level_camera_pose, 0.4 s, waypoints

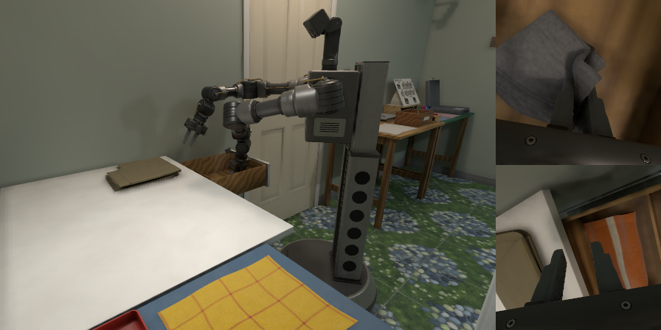R -320 373 1447, -48 87 -12, 75 48 46, 30. L -66 566 1428, -21 94 26, 70 -4 71, 11. Base. Camera 1235, 0 33 95, 100 0 0
R420593612452587488575548546030 L483641607479594526570496571011 B500500500

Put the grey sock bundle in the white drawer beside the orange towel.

R420593612452587488575547546030 L486640610478594526570496571044
